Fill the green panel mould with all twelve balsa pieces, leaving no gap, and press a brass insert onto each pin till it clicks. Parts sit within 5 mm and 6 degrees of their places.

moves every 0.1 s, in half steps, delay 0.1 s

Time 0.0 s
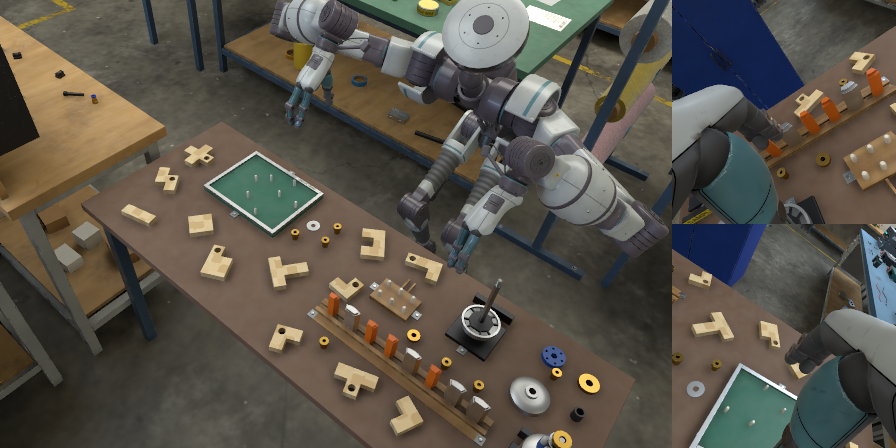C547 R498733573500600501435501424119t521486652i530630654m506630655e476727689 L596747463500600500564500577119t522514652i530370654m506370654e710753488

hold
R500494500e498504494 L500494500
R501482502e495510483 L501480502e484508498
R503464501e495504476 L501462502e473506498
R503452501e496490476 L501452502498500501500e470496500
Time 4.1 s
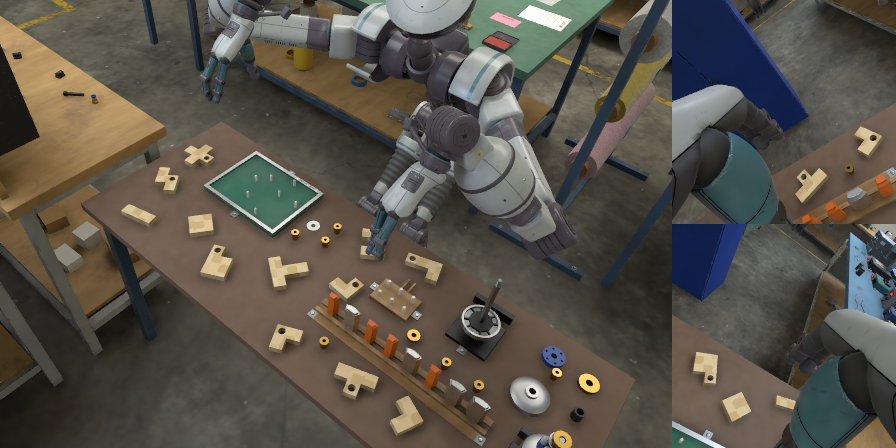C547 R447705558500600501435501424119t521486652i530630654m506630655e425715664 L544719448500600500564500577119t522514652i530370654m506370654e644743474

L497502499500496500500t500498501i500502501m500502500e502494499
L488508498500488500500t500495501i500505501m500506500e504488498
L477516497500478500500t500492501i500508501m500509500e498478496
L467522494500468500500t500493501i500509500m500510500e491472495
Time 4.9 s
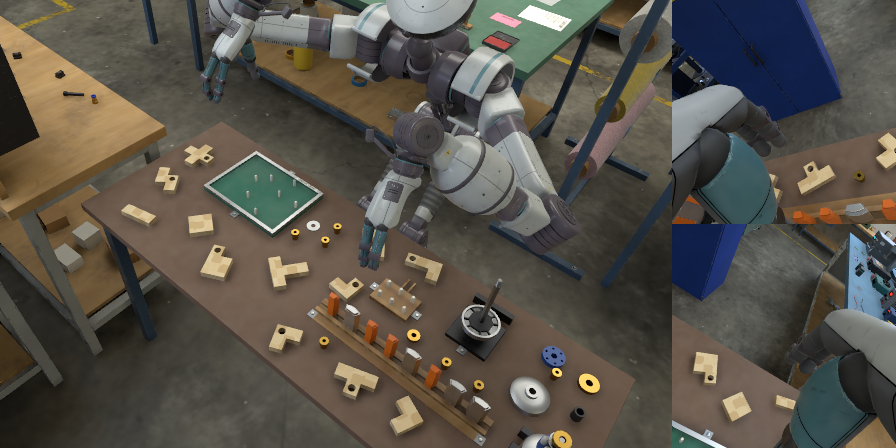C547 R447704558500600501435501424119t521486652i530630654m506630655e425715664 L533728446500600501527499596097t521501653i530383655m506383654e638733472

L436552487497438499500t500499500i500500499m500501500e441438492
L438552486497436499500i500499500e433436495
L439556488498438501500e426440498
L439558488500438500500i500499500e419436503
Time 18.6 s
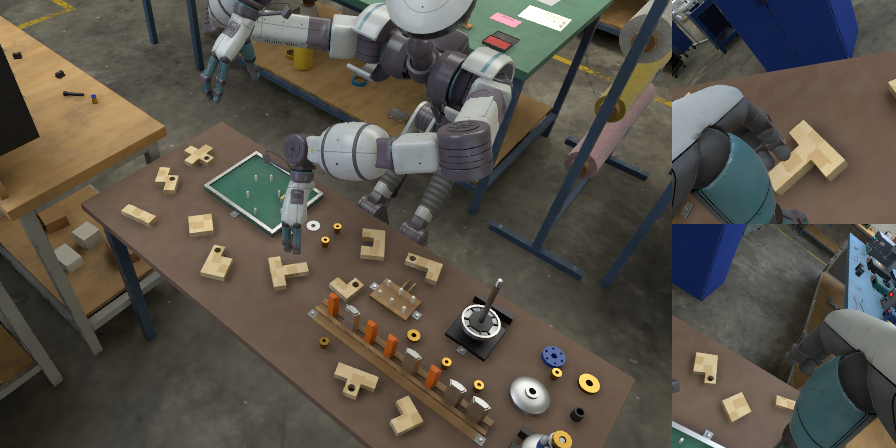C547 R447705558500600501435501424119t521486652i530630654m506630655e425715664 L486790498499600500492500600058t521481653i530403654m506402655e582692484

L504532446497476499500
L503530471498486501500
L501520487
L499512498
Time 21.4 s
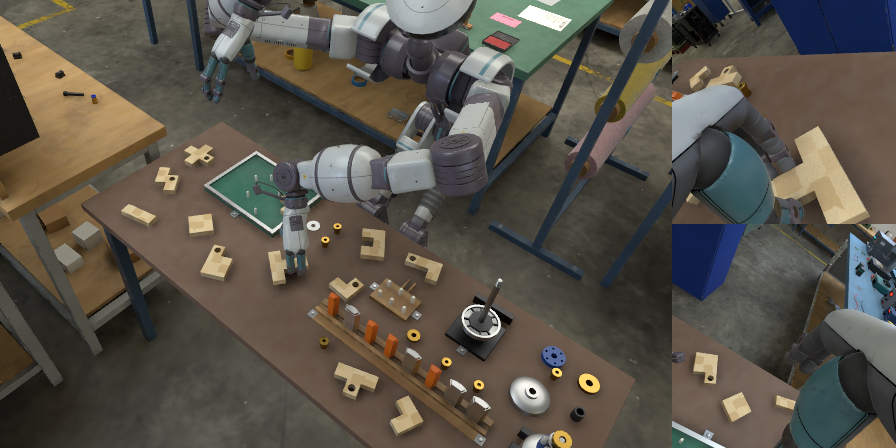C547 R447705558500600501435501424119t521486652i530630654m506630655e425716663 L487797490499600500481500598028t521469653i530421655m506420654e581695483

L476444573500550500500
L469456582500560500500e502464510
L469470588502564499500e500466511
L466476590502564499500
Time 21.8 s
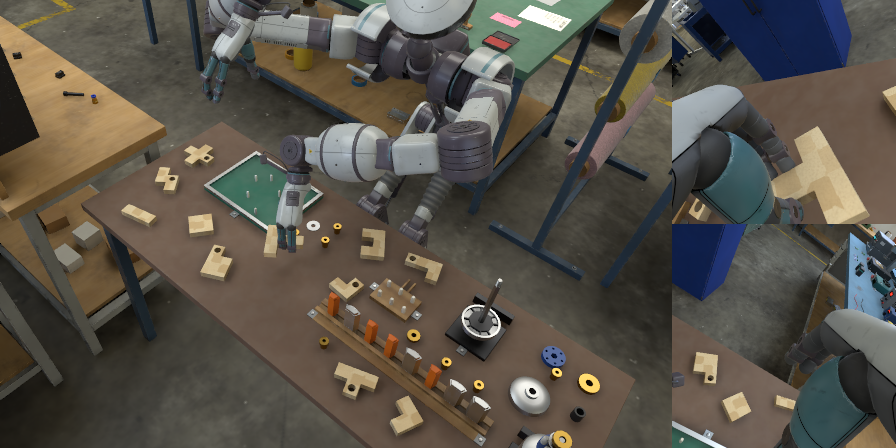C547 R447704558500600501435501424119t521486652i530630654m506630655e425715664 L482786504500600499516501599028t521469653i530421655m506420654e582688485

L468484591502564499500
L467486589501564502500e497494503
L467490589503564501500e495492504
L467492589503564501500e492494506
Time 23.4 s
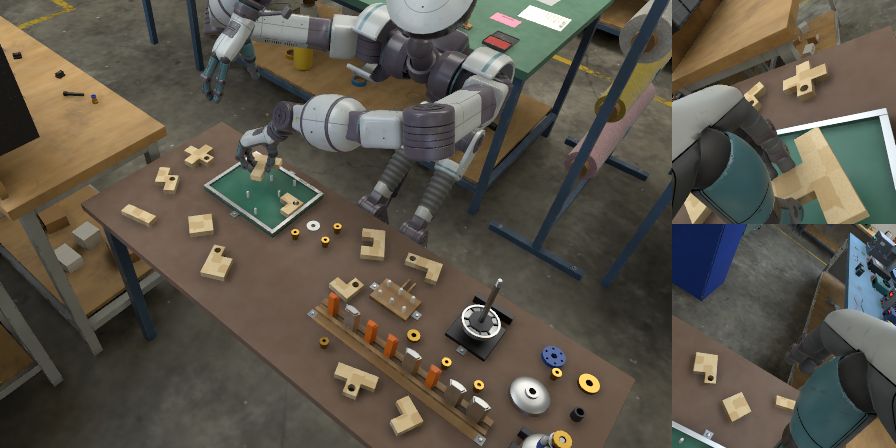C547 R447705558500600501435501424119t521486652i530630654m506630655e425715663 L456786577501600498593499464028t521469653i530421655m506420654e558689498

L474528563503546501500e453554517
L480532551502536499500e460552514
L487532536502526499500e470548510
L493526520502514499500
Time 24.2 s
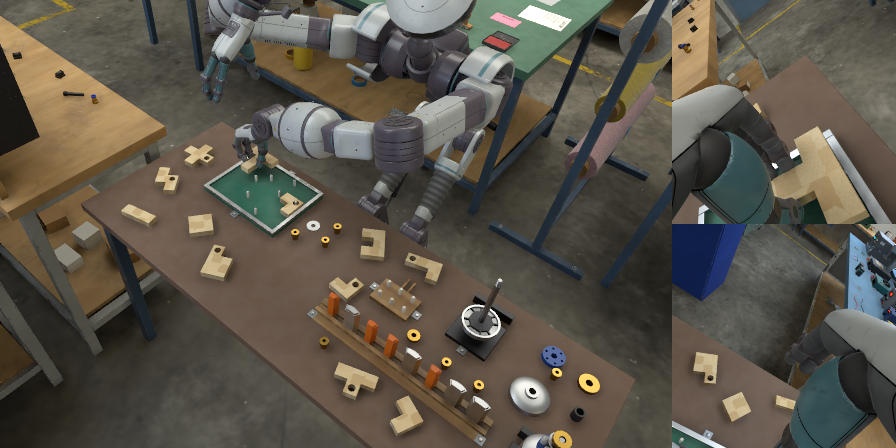C547 R447705558500600501435501424119t521486652i530630654m506630655e425715664 L450795591500600500576500435028t521469653i530421655m506420654e549702501

hold
L498506496504498498500
L499512492506496500500
L499516492
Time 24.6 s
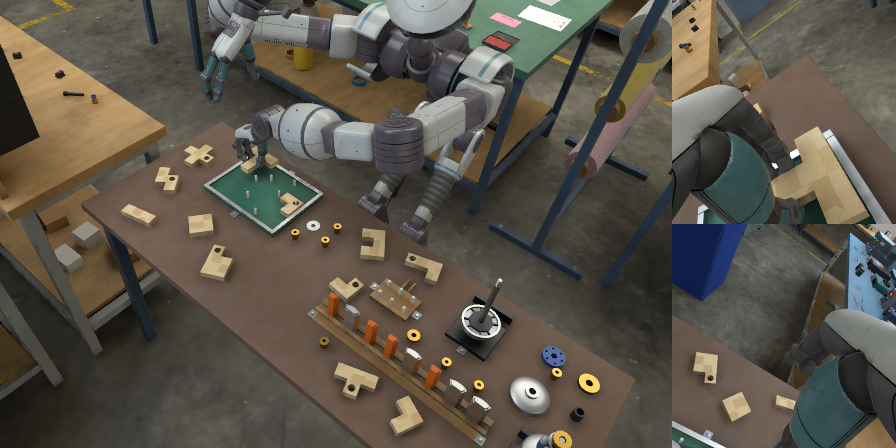C547 R447705558500600501435501424119t521486652i530630654m506630655e425715664 L450796590501600502577501436028t521469653i530421655m506420654e549704500

L500516496
L500518500502500499500
L501520502
L502518504e493504505
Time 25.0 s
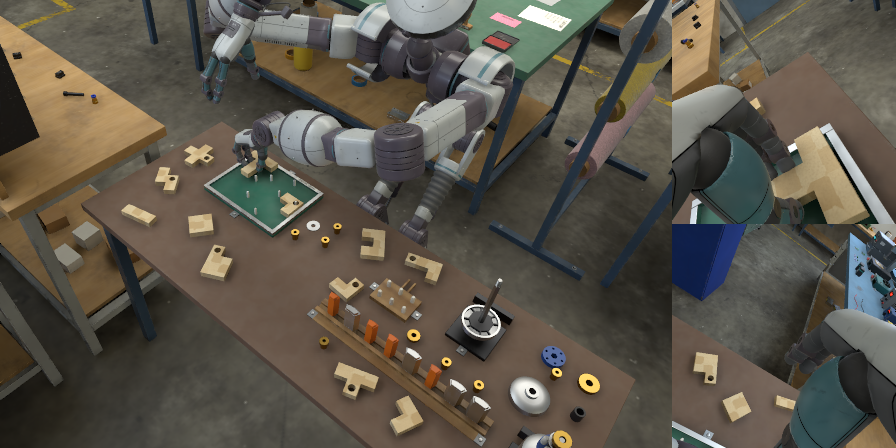C547 R447705558500600501435501424119t521486652i530630654m506630655e425715664 L450800590501600504577502436028t521469653i530421655m506420654e549707500

L502516504
L500508504t504476494i500519494
hold
hold
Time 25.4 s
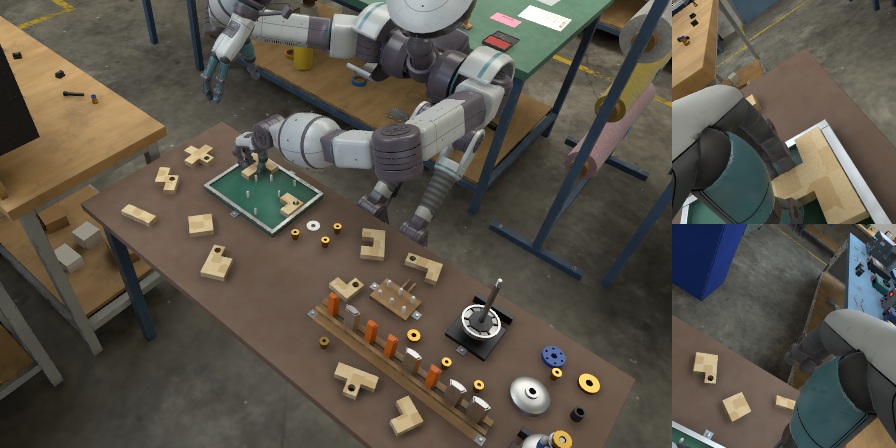C547 R447705558500600501435501424119t521486652i530630654m506630655e425715664 L450802590501600504577502436028t521470653i530422655m506421654e549707500

hold
L500502500t502487497i499510497m500503499
Lt499500500i499500500m500501500
Lt500501500i500499500m500499500
hold
Lt501500500i501499500m500499500
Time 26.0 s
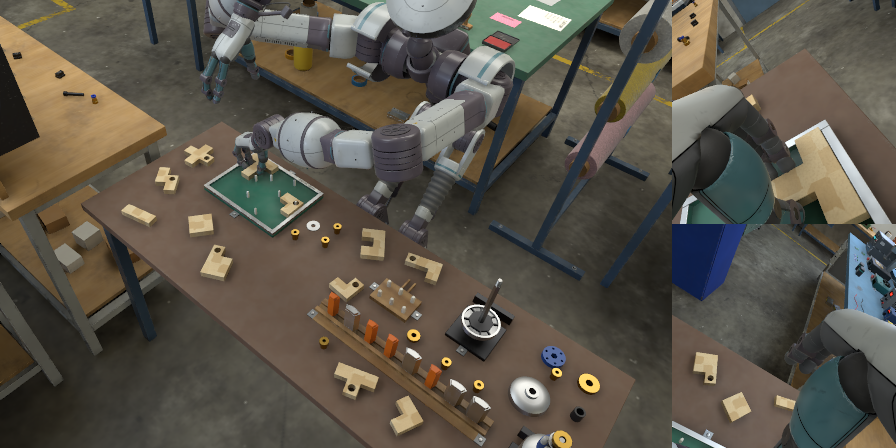C547 R447705558500600501435501424119t521486652i530630654m506630655e425715664 L450802590501600504577502436032t521472654i530420656m506419655e548707500

Li500499500m500498500
Lt500504500i500495500m500494500
Lt500507500i500488499m500491500
Lt500507500i500489499m500491500
Lt500503500
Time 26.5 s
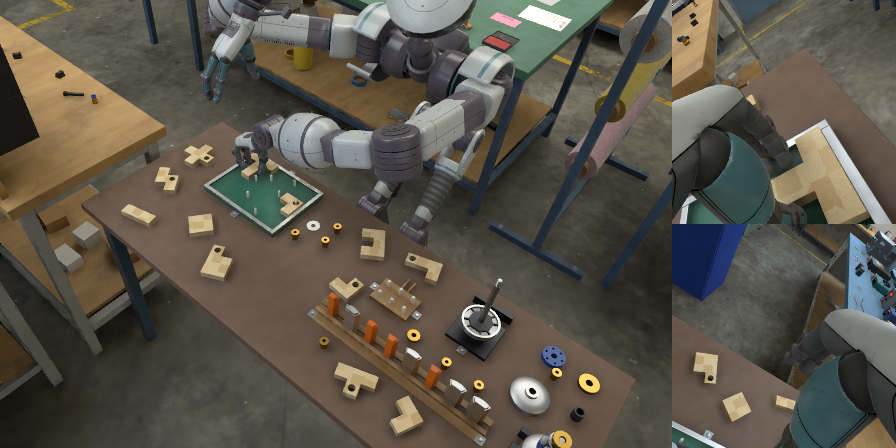C547 R447705558500600501435501424119t521486652i530630654m506630655e425715664 L450802590501600504577502436048t521478654i530409655m505410655e548707500

Lt500497500i499501500m501500500
L500492500t500499500i499499500m500498500
L500480500t500504500i500495500m500495500
L498464494t500508500i500491500m500491500
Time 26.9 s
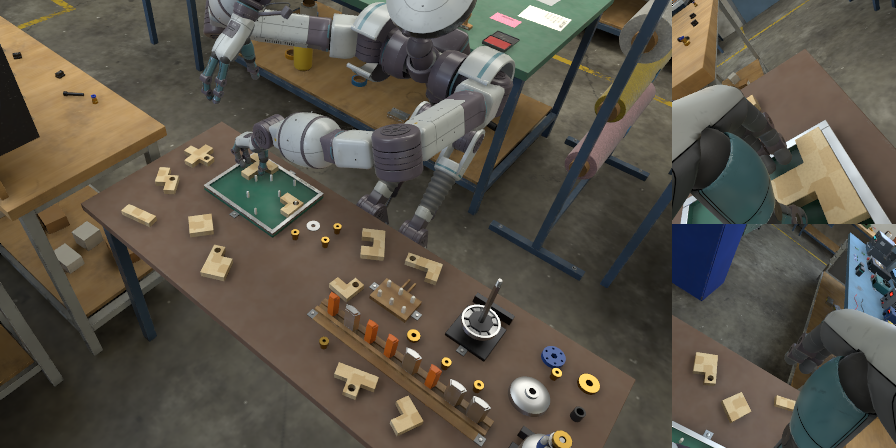C547 R447705558500600501435501424119t521486652i530630654m506630655e425715664 L450800590501600504577502436051t521478654i530406655m506406655e549706500

L497454486500498500500t500511500i500490500m500490500
L493450462500494500500t500511500i500490500m500489500e524476486
L490454433500490500500t500511500i500489500m500489500e538476476
L485462400498488501500t500511500i500489500m500489500e547488468
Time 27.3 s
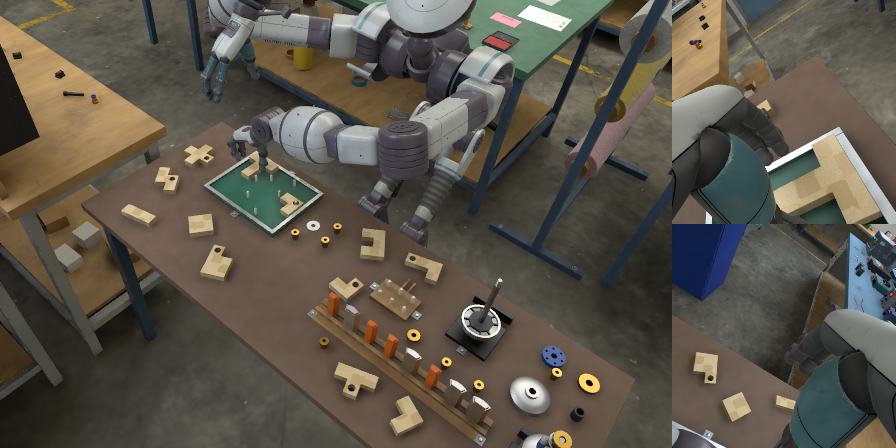C547 R447705558500600501435501424119t521486652i530630654m506630655e425715664 L449791583500600504579502439078t521491654i530393655m506393655e553702497

L481470376497484499500t500508500i500491500m500492500e554498463
L479480364497482499500m500495500e554506463
L477484360498480501500e549508467
L478490362498482501500e542512472
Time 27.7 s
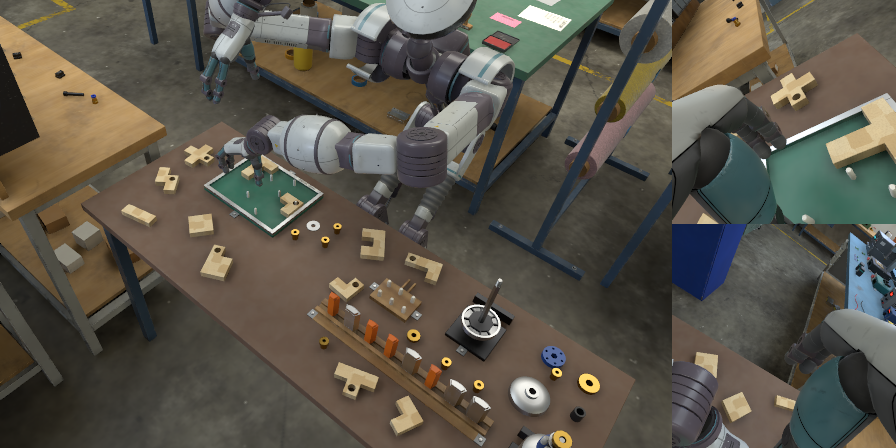C547 R447704558500600501435501424119t521486652i530630654m506630655e425715664 L445786557500600502586501449095t521500654i530384655m506385655e564703490

L480498361497482499500e535514479
L477502360497482499500e529516482
L477506360498480501500e525520483
L477508360496480502500e523518486
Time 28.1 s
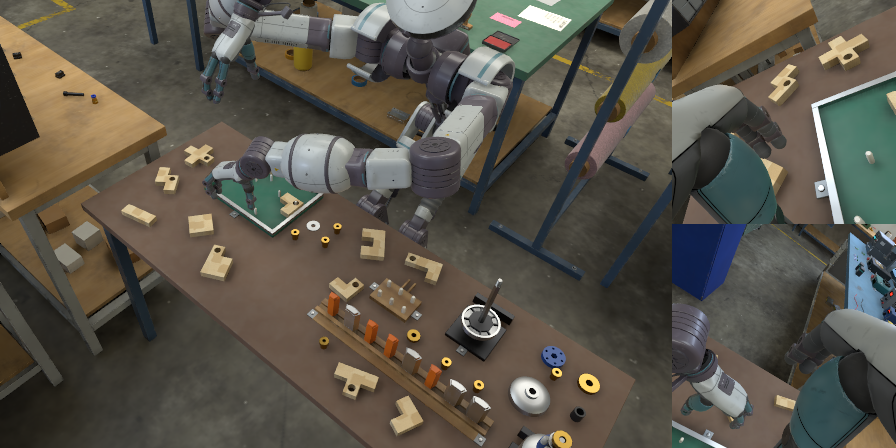C547 R447705558500600501435501424119t521486652i530630654m506630655e425715664 L441786529500600502592500460095t521500654i530384655m506384655e570707486

L479514364496480500500e511524491
L480522372496482500500e502528495
L483532386497484499500e497532497
L483532405498488501500e496528500
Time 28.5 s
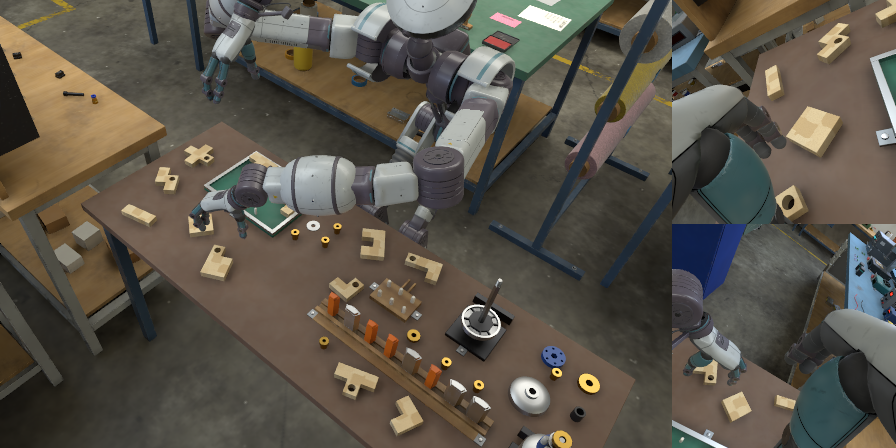C547 R447705558500600501435501424119t521486652i530630654m506630655e425715664 L437790503501600500596499472095t521500654i530384655m506384655e571713484

L489536431498490501500e494528500
L493534457e492524501
L496526480
L498516494
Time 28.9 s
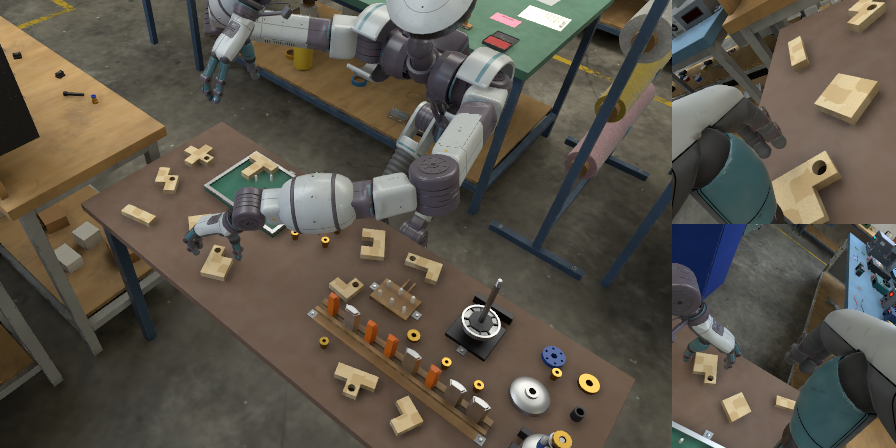C547 R447705558500600501435501424119t521486652i530630654m506630655e425715664 L436797493501600500597499476095t521500654i530384655m506384655e570718485

hold
hold
hold
L500512500i500501500m500502500
L500522500t500498500i500504500m500505500
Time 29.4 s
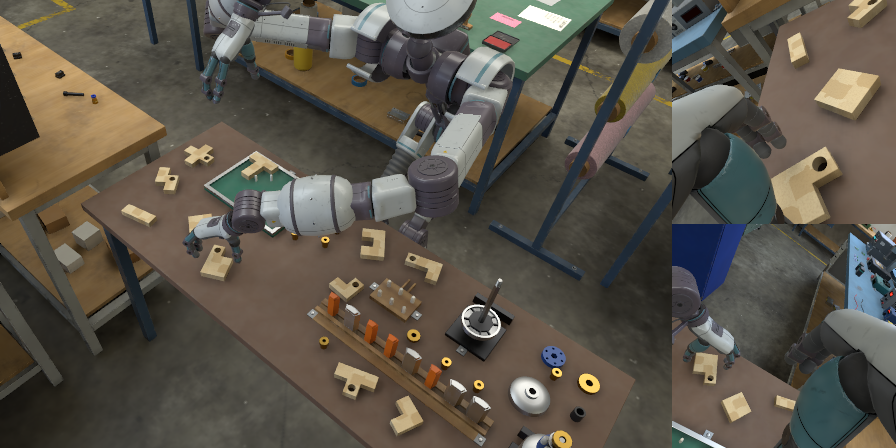C547 R447705558500600501435501424119t521486652i530630654m506630655e425715664 L435797493500600500597500476095t521500654i530384655m506384655e570719485

L501532502
L500532500t500498500i500504500m500505500
L500526500t500498500i500504500m500505500
L500518500i500504500m500505500
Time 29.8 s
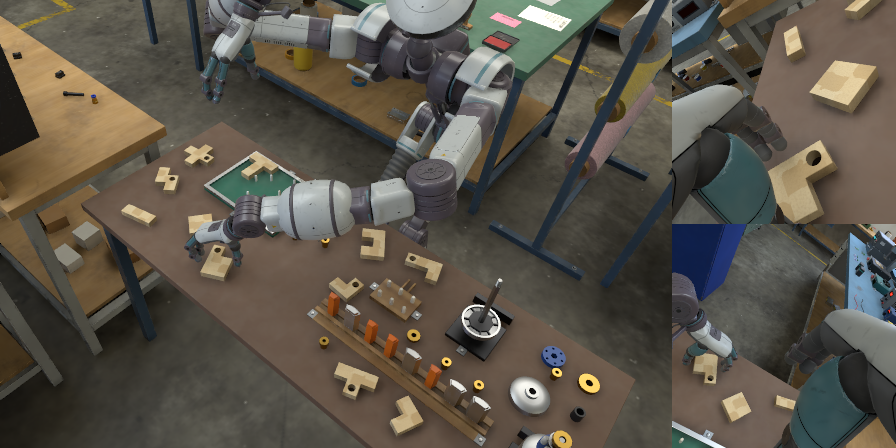C547 R447705558500600501435501424119t521486652i530630654m506630655e425715664 L436803493500600500597499476088t521497654i530389655m506390655e570723485

Lt500498500i500504500m500505500
Lt500498500i500504500m500505500
Li500504500m500505500
Lt500498500i500504500m500505500
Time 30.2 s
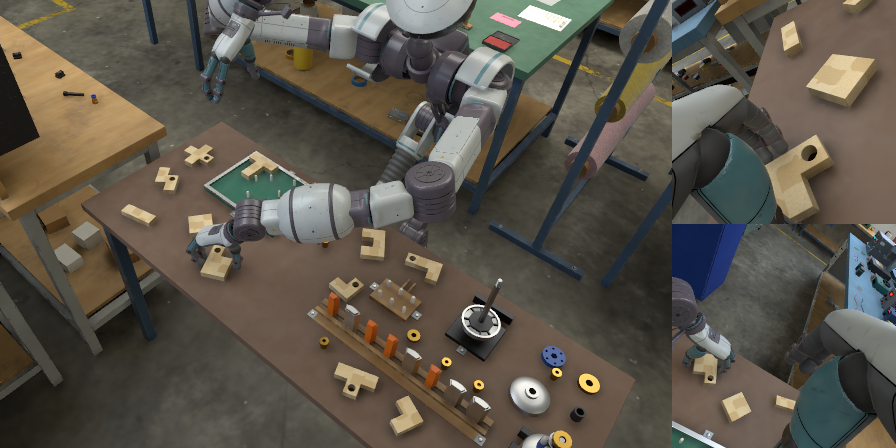C547 R447705558500600501435501424119t521486652i530630654m506630655e425715664 L436805493500600500597499476079t521495654i530394655m506397655e570723485

Li500504500m500505500
Lt500498500i500504500m500505500
Lt500498500i500505500m500506500
Lt500497500i500505500m500506500
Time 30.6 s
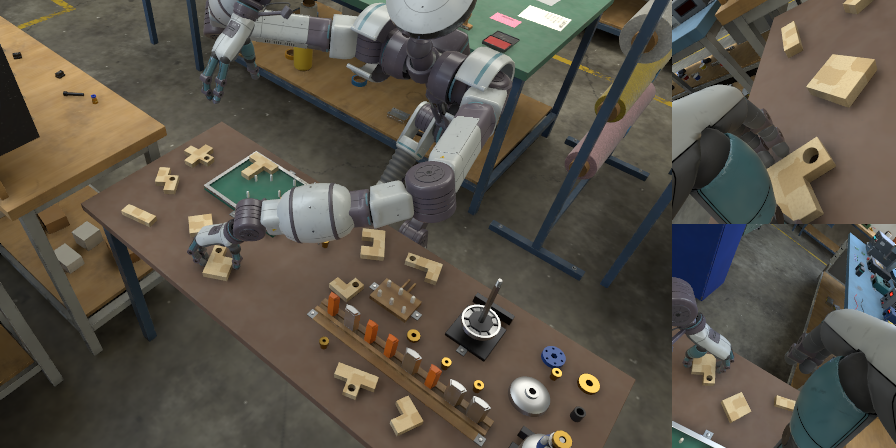C547 R447705558500600501435501424119t521486652i530630654m506630655e425715664 L436805493500600500597499476072t521493654i530399655m506403655e570723485

Li500505500m500506500
Lt500502500i500505500m500500499
Li500505500
L500496500i500506500
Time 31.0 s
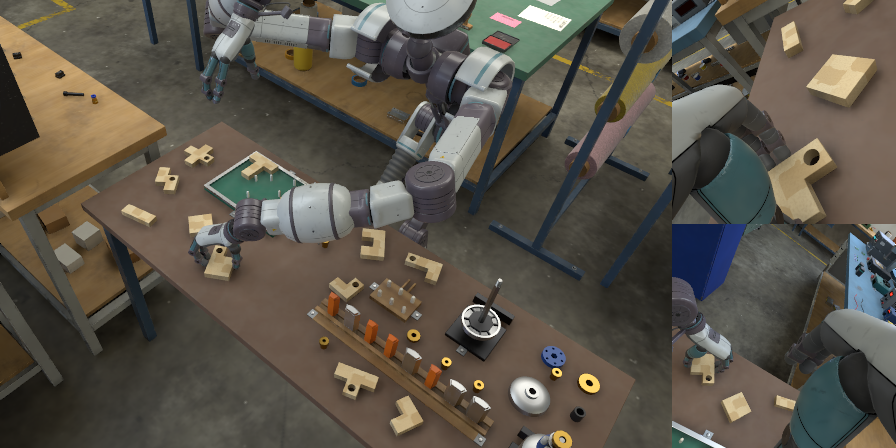C547 R447705558500600501435501424119t521486652i530630654m506630655e425715664 L436805493500600500597500476068t521494654i530405655m506406655e570723485

L500486500t500497500i500501500m500502500e498484501
L501468502500498500500t501490500i500503499m500504500
L505446507500496500500t501485500i500506499m500505500
L515434520500488500500m500504499
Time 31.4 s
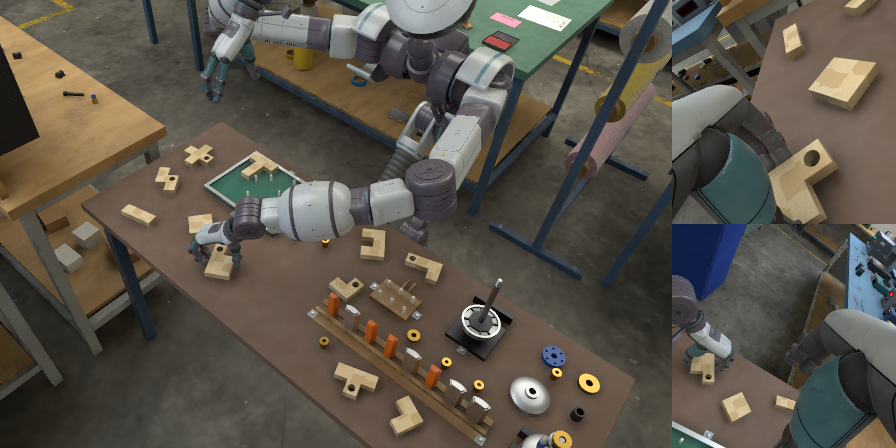C547 R447705558500600501435501424119t521486652i530630654m506630655e425715664 L436801493500600500597499477065t521493654i530407655m506408654e570719485

Re500498500 L527432539500474500500t500486500i500510499m500506499e527402498
L536444556500464500500m500507499
L541458563500460500500m500506499
L544474564500458500500t501486499
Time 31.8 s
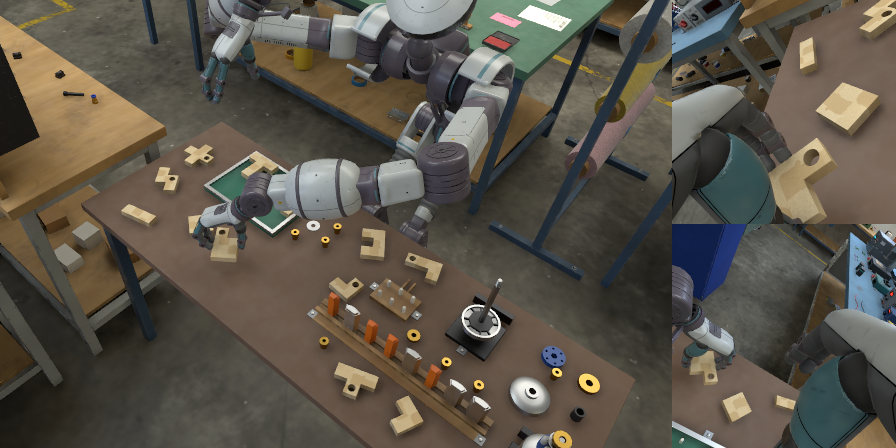C547 R447705558500600501435501424119t521486652i530630654m506630655e425715664 L441789501500600499600500495064t521492654i530408655m506409655e575698485

L544484566501456497500e515444509
L546492570501454497500e518496492
L547498573502450499500e510512492
L552502578500446500500e492494506
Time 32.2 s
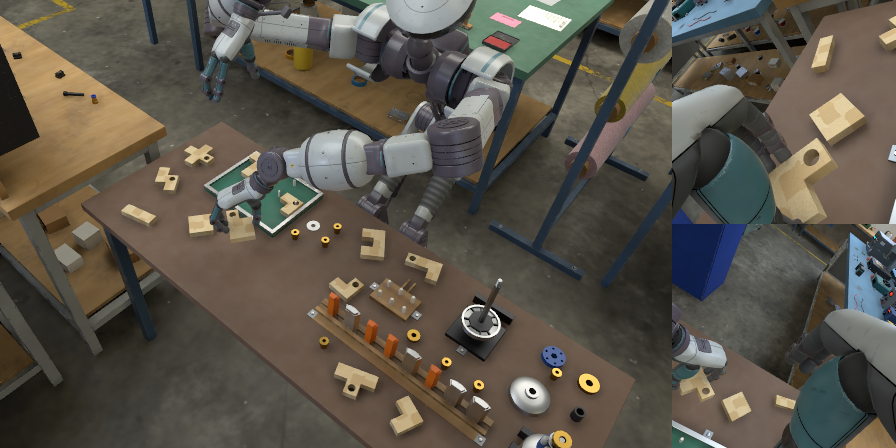C547 R447705558500600501435501424119t521486652i530630654m506630655e425715664 L450786515500600499597500526064t521492653i530408655m506409655e578691485

L554510584500444500500e474490515
L549518582499448498500e463492520
L544526571499454498500e455498523
L535534555499464498500e456506520
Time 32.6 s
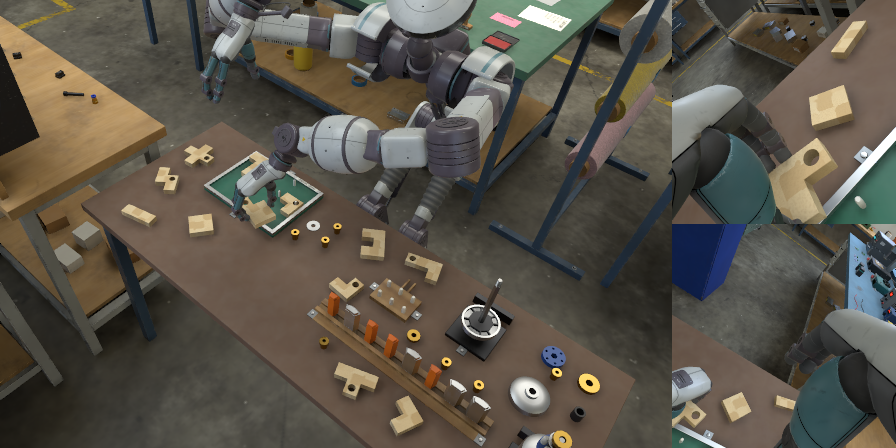C547 R447705559500600501435501424119t521486652i530630654m506630655e425715664 L460788530499600500581501558064t521492653i530408655m506409655e573690489

L527532539499472498500e460510519
L515530522501484497500
L507524512
L502512504501498497500
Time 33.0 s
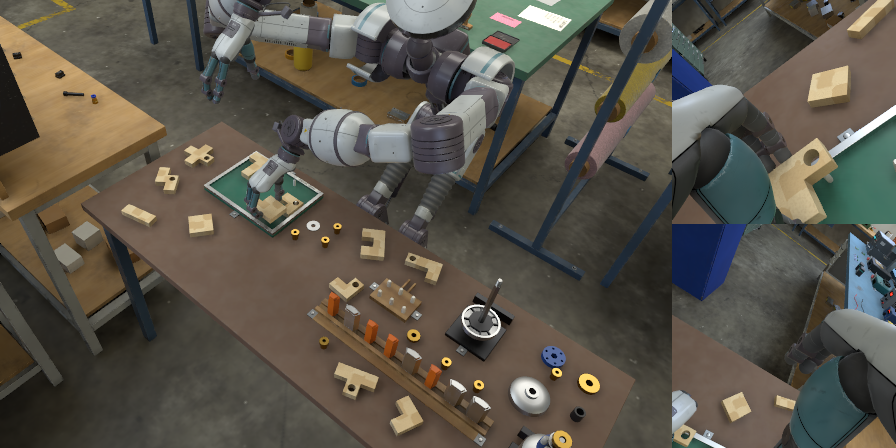C547 R447705558500600501435501424119t521486652i530630654m506630655e425715664 L465794537499600500570501571064t521492653i530408655m506409655e568693491

hold
hold
L499506498494500496500
L498514496489498494500
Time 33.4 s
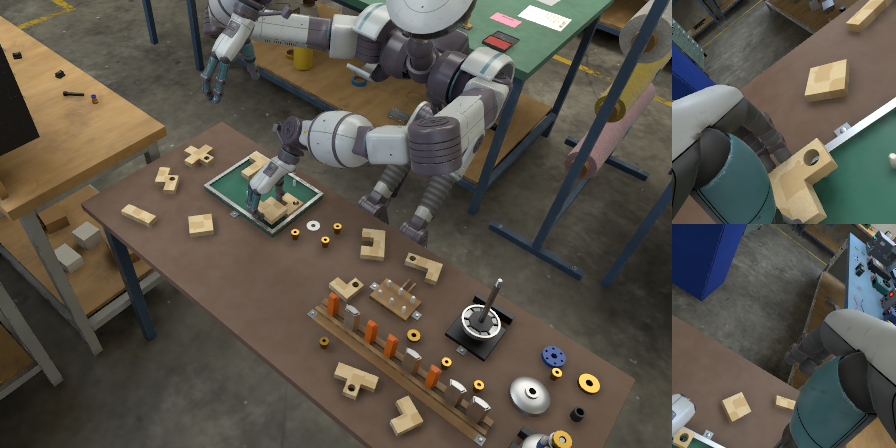C547 R447705558500600501435501424119t521486652i530630654m506630655e425715664 L465795538500600500570500571064t521492653i530408655m506409655e566693491

L497518499490498496500
L497516499
L500512500
L503510501
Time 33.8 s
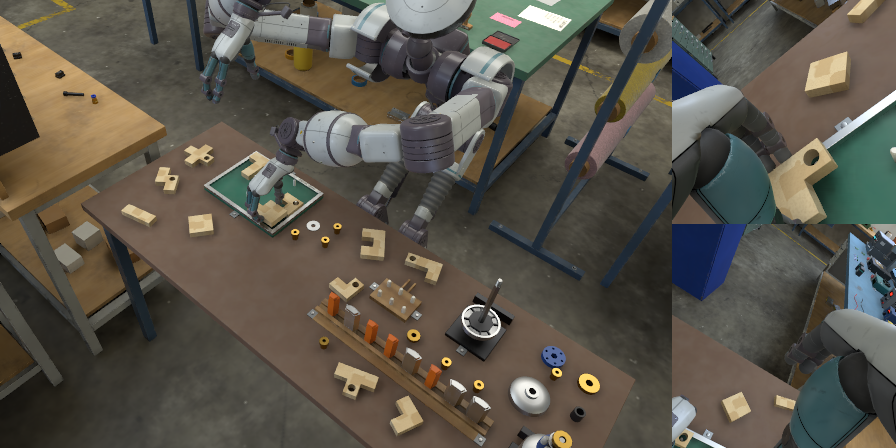C547 R447705558500600501435501424119t521486652i530630654m506630655e425715664 L465798537503600494569502572064t521492653i530408655m506409655e563694493

L503508503
L501508502e498500501
L500506500e495498504
L500504500
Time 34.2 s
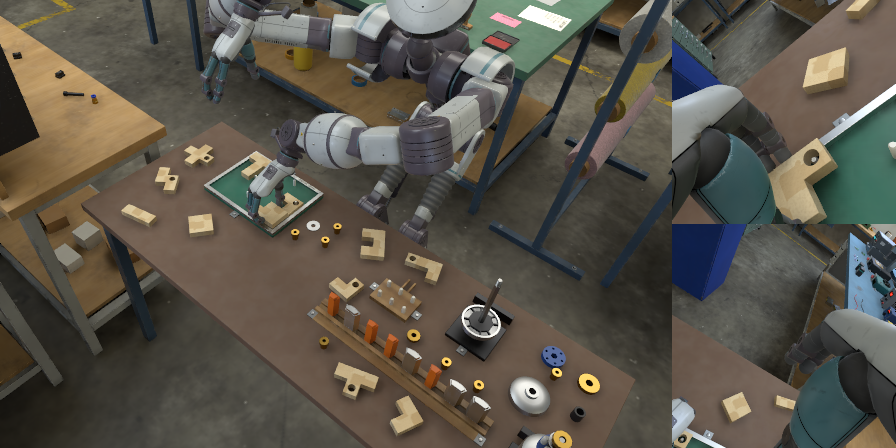C547 R447705558500600501435501424119t521486652i530630654m506630655e425715664 L465799538502600494569502572064t521492653i530408655m506409655e562694493

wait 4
Lt500493500i500504499m500503499
Lt499500500i500501500m500501500
Lt500501500i500499500m500499500
hold
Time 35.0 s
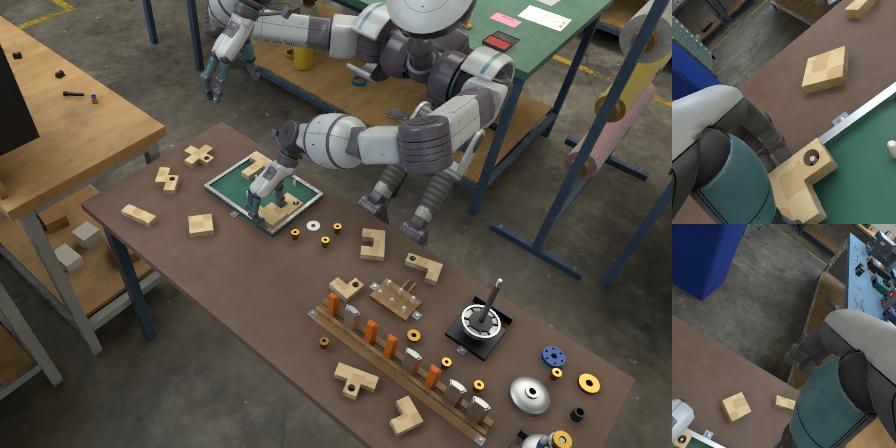C547 R447705558500600501435501424119t521486652i530630654m506630655e425715664 L465800538502600494569502572066t521494653i530407655m506409655e562694493

Lt501500500i500499500m500498500
Li500499500
Lt500504500i500494500m500495500
Lt500506500i500488500m500489500
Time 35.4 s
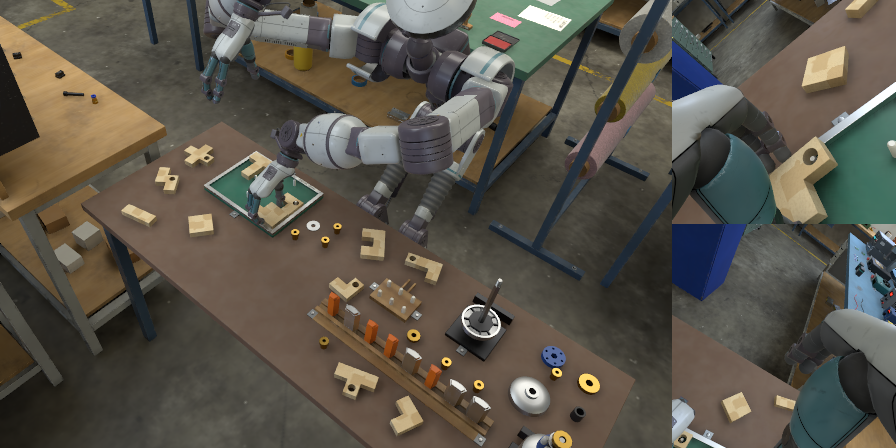C547 R447705558500600501435501424119t521486652i530630654m506630655e425715664 L465800538502600494569502572069t522495653i530405655m506406655e562694493

L500494500t500504500i500488500m500487500
L500488500t500499500
L500482500t500497500
L500480500t500497500
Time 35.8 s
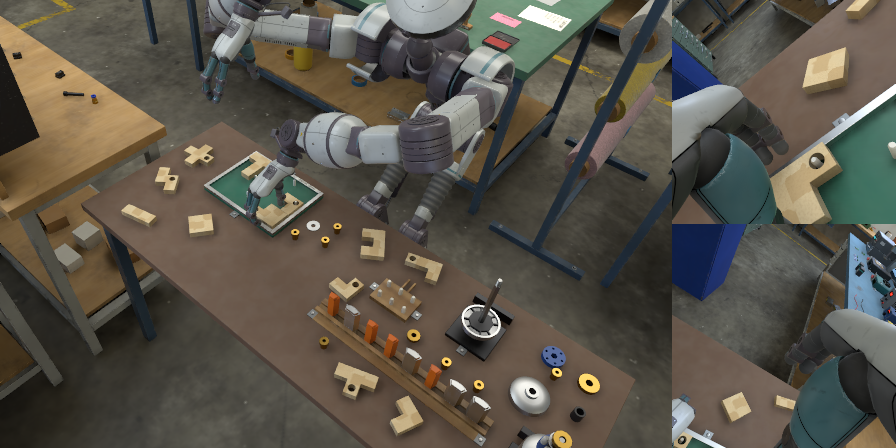C547 R447705558500600501435501424119t521486652i530630654m506630655e425715664 L465798538502600494569502572085t522498653i530393655m506393655e563693493

Lt500497500
L500494500t500497500
Lt500497500
Lt499497500
hold
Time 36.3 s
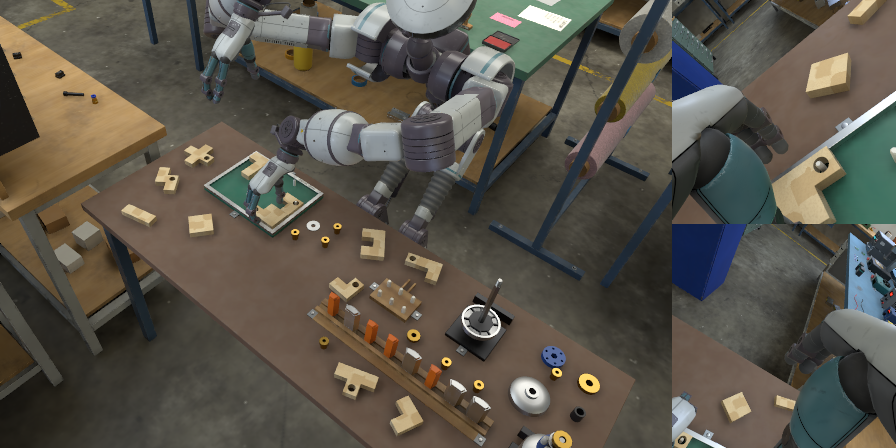C547 R447705558500600501435501424119t521486652i530630654m506630655e425715664 L465796538502600494569502572081t522493653i530392655m506393655e563693493

R497500503t500503501i500497501m500497500 L501494497t500496500i500502499m500504499
R490502508500498500500t500506501i500493501m500493500e501500517 L502486495500498500500t500494500i500505499m500505499
R475506519t500509501i500491501m500490500e503490549 L509474481500496500500t500494500i500505500m500505500
R455510533500496500500t500510500i500490500m500489500e505498569 L520462464500492500500t500495500i500506500m500505500
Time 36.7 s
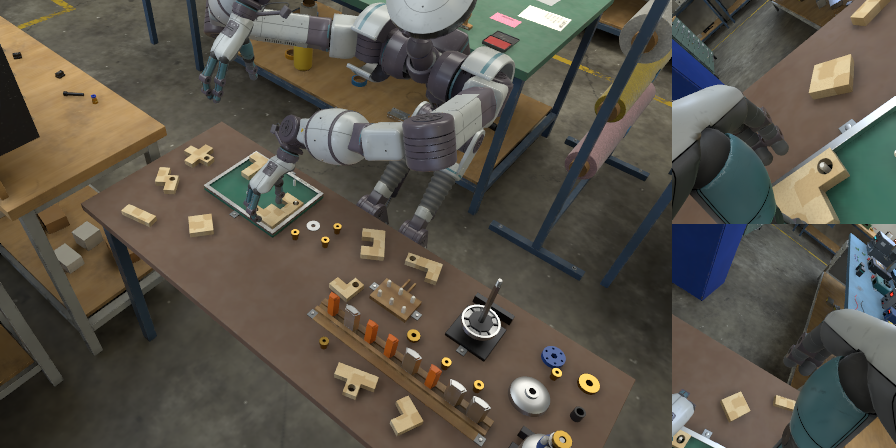C547 R445705560500600501436501423109t522493653i530622655m506623654e425714668 L466794536503600495568502573070t521488653i530397654m506397654e565691493

R437516547500492500500t500510500i500491500m500490500e508512583 L535456438500486500500t500495500i500505500m500504500e558468478
R421526556500490500500t500511500i500490500m500490500e512526592 L549456415502480499500t500500501i500501500m501500500e577472471
R409532563500490500500t500511500i500490500m500490500 L559460396502478499500t500496500i500502500m500501500e588474468
R406538565499490498500t500511500i500490500m500489500 L563466385500476500500t500499500i500501500e596484465
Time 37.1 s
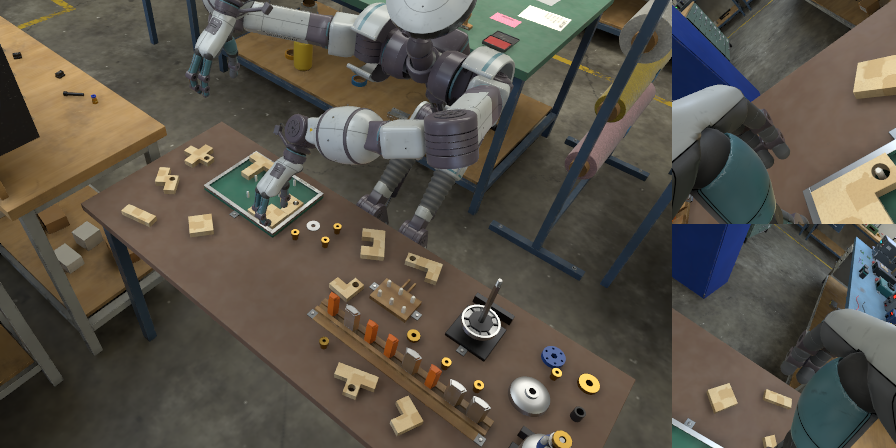C547 R430710570500600501441501419082t522507653i530609655m506610654e427718685 L475785520503600496559502581064t521485654i530401654m506400654e579685487

R407542564500490500500t500511500i500490500m500489500 L564470383500474500500m500501500e594486470
R409550563500490500500t500505500i500498500m500498500 L566476382500474500500t500494500i500505500m500503500e593492473
R416554558498492501500t501523498i500486499m500493499 L566478382500474500500t500498500i500501500m500501500e590492478
R428560551500494500500t500499500i500498500m500497500 L566482382500474500500t499500500i500499500e589500479
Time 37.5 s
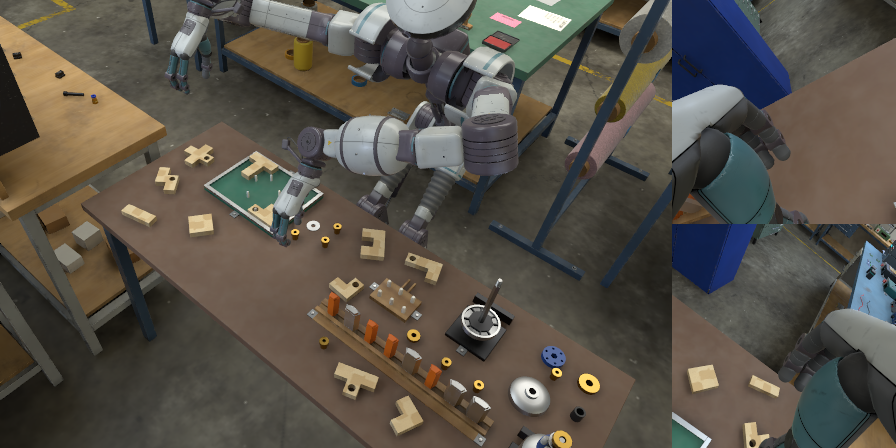C547 R412719583500600501447501415059t522520653i530599655m506601654e433722704 L488780497503600497544502590056t522480653i530404654m506402654e599684481

R446560537500494500500t500499500i500499500m500499500 L566484382500474500500t500502500e584504483
R464556523t499492500i500504500m500500501 L565484380500474500500e581504486
R479546513 L565490380500474500500t500501500e575508489
R492532506t500499500m500499500 L565490380500474500500e577532483
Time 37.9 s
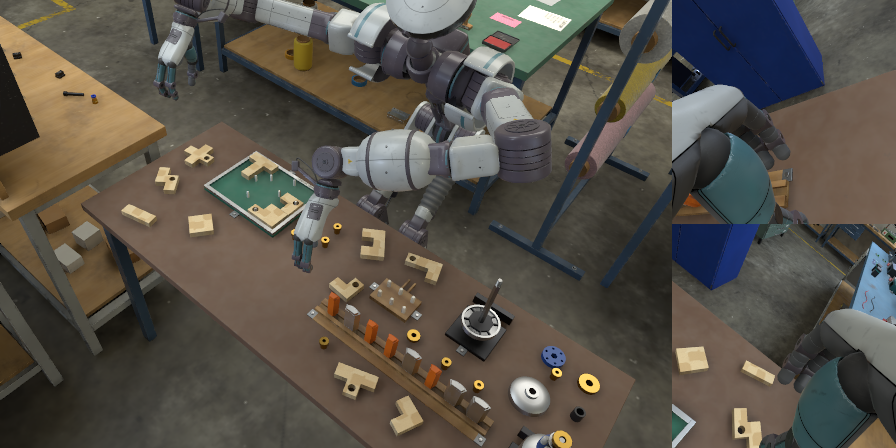C547 R404731589501600501449501414060t521518653i530598655m506598655e437724713 L502777473503600498527501596059t521482653i530402654m506402654e615685478

R498518501 L567492379500474500500e573544483
L567496379500474500500e566536488
R500502500e499506498 L565496380498474501500e554520495
L566500382498474501500e547514498
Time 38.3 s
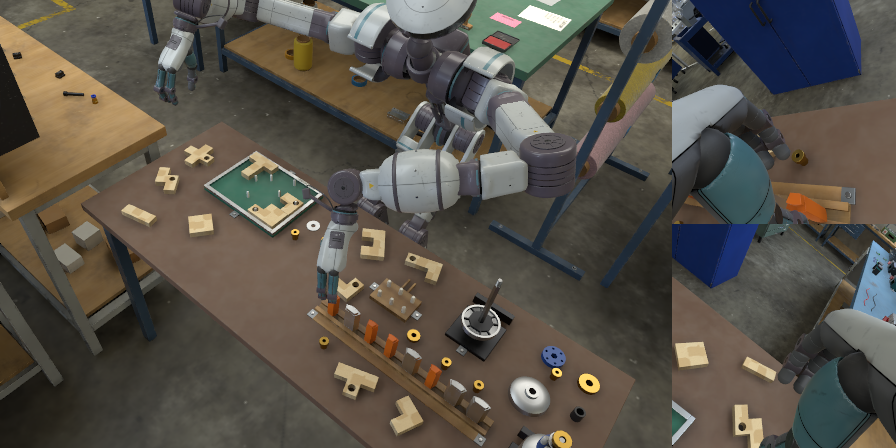C547 R404733589500600501449501414060t521518653i530598655m506598655e437724714 L515775449502600499509501600060t521482653i530402654m506402654e629692476

L566502382498474501500e540514499
L566504382500474500500e534514499
L567508379500474500500e530516499
L567512379498476501500e521516498
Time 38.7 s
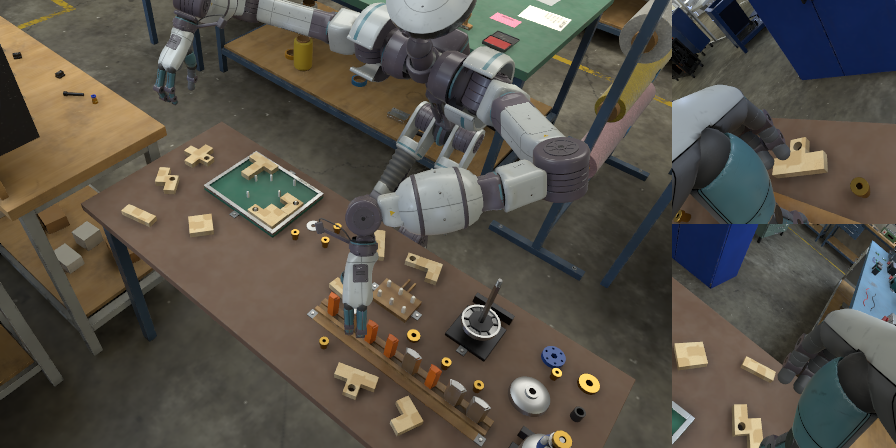C547 R404733589500600501449501414060t521518653i530598655m506598655e437725714 L529776425502600500491500600060t521482653i530402654m506402654e636695475

L565512380496474502500e514520497
L564518383498474501500e505522496
L563526385498474501500e496522495
L563534385498476501500e489524494
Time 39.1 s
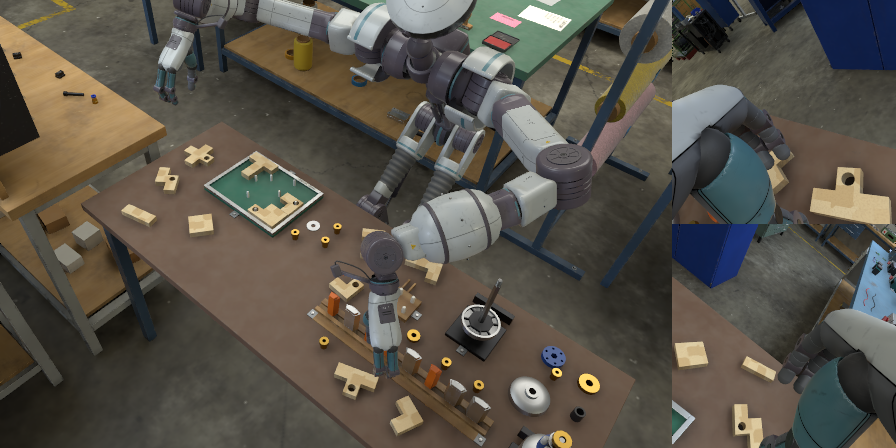C547 R404733589500600501449501414060t521518653i530598655m506598655e437725714 L542780401501600501474500596060t521482653i530402654m506402654e637699475

L556542395498478501500e484530493
L549550409496480502500e479538491
L536556431496486502500e477532492
L524558453498490501500e481530495
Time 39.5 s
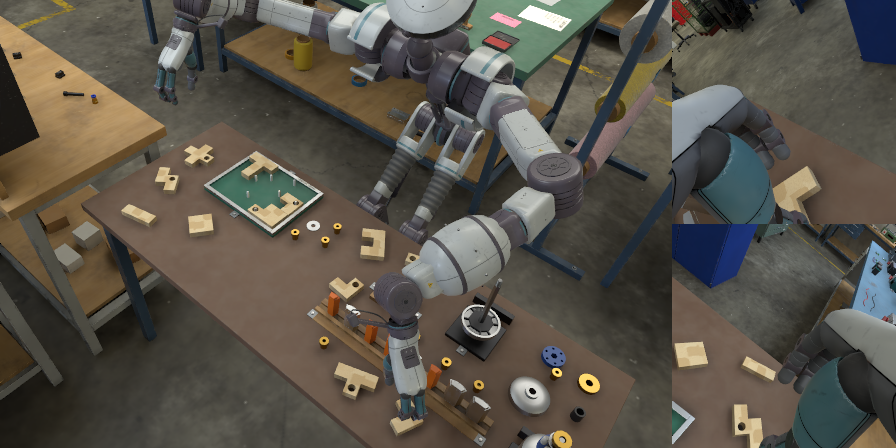C547 R404733589500600501449501414060t521518653i530598655m506598655e437725714 L553790383501600501461500592060t521482653i530402654m506402654e634706473

L511544474
L505540491497498499500
L498518496
hold
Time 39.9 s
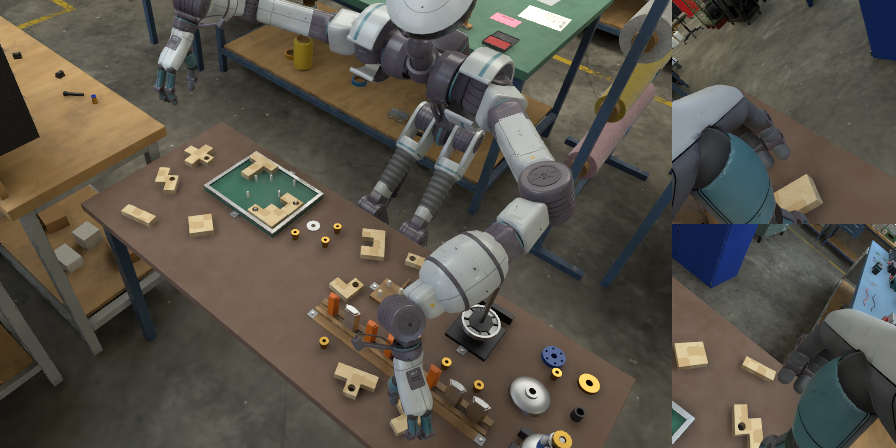C547 R404733589500600501449501414060t521518653i530598655m506598655e437725714 L555797379500600500458500591060t521482653i530402654m506402654e631710472

hold
R500500500
hold
L500502500t500498500i500502500m500501500
L502512499500498500500t500495500i500505500m500505500
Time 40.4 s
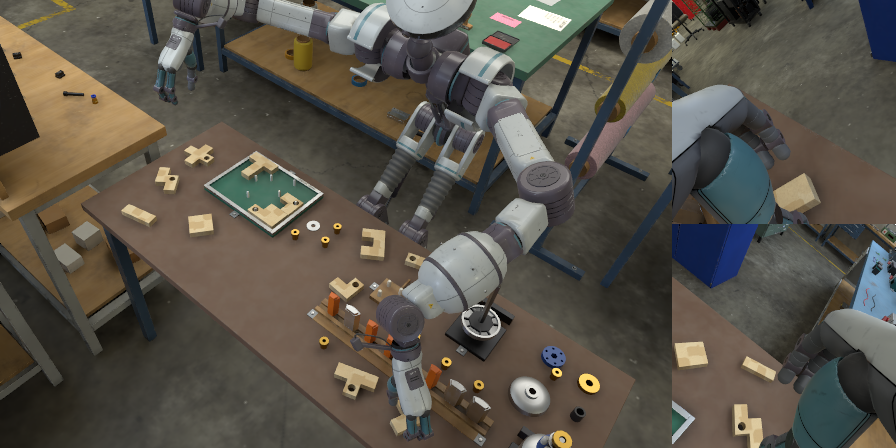C547 R404733589500600501449501414060t521518653i530598655m506598655e437725714 L555797379501600499459501591059t521482653i530402654m506402654e631710472

L504524498t500495500
L502532499t500495500i500505500m500505500
L502532499t500496500i500504500m500504500
L500526500t500496500i500504500m500504500
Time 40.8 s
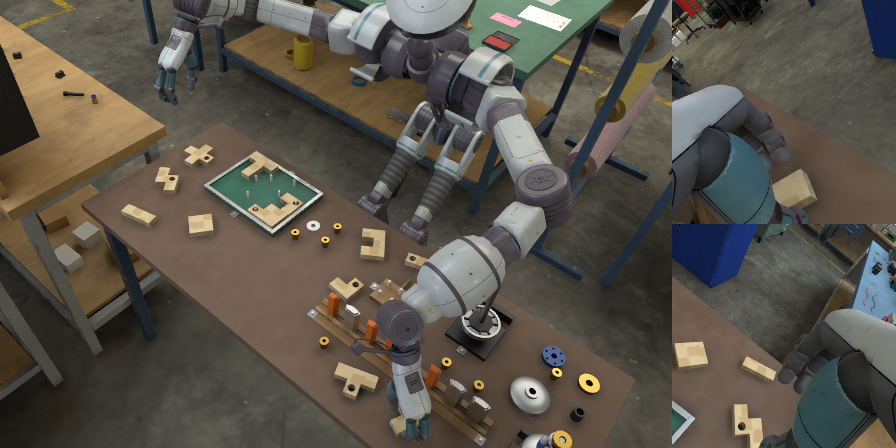C547 R404733589500600501449501414060t521518653i530598655m506598655e437725714 L555802379501600500458501591047t522476653i530409654m506409654e631712472

L502518499t500496500i500504500m500504500
L500508500t500496500i500504500m500504500
Lt500496500i500504500m500504500
Lt500495500i500504500m500504500
